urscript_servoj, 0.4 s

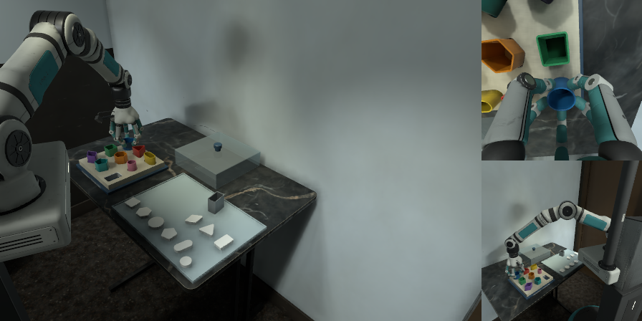R joints -64 61 67 0 52 13, 351 605 813, -1 -1 -100, 63 78 -1, 42, tips 0 -30 146, 27 -10 146, 17 23 146, -17 24 146, -29 -9 146. Torso joints 681. Base. Camera 255 -662 1455, 37 77 -51, 91 -41 4
servoj([-1.1200, 1.0642, 1.1721, 0.0058, 0.9102, 0.2261])
rq_move(187)
set_thumb([0.000, -0.030, 0.146])
set_index([0.027, -0.010, 0.146])
set_middle([0.017, 0.023, 0.146])
set_ring([-0.017, 0.024, 0.146])
set_little([-0.029, -0.009, 0.146])
set_torso([0.681])
set_base([0.000, 0.000, 0.0000])

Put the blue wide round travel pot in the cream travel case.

servoj([-1.1201, 1.0725, 1.1669, 0.0058, 0.9066, 0.2261])
rq_move(210)
set_thumb([0.000, -0.023, 0.144])
set_index([0.018, -0.007, 0.142])
set_middle([0.011, 0.014, 0.143])
set_ring([-0.011, 0.016, 0.143])
set_little([-0.020, -0.006, 0.142])
set_base([0.000, 0.000, -0.0006])
